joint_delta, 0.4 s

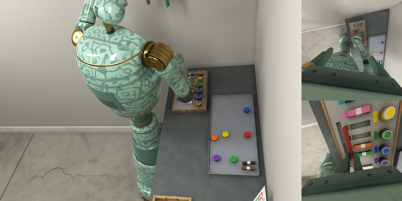R joints 10 12 -40 98 57 -120 57, 318 -102 79, -2 0 -100, 42 -91 -1, 11. L joints 135 2 -95 78 -87 118 -143, 345 -47 637, 0 0 -100, 0 -100 0, 110. Torso joints 521. Base. Camera -741 -917 1390, 48 51 -72, 53 -82 -23

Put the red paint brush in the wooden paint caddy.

R519463478448465533503496 B500500500
